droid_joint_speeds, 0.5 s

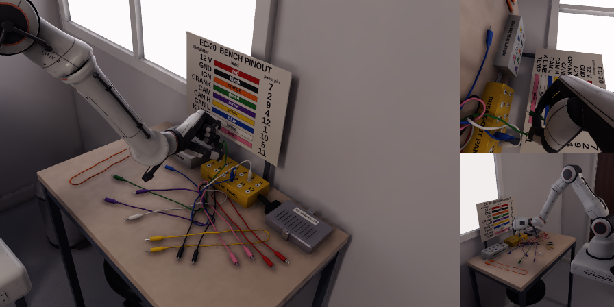R joints 10 33 117 -6 -53 -39, 783 -93 138, 73 -48 -48, 62 76 18, 0, tips 25 54 154, 26 78 156, 9 64 88, -14 61 79, -31 59 72. Torso joints 582. Base. Camera 54 -709 778, 64 52 -57, 66 -75 6

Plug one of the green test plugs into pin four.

[-0.07, 0.26, -0.31, 0.65, 0.05, -0.79, 1.00, -0.001, 0.004, -0.002, 0.000, -0.004, -0.002, 0.000, 0.000, 0.000, 0.000, 0.000, 0.000, 0.000, 0.000, 0.000, 0.000, 0.000, 0.000, 0.000]
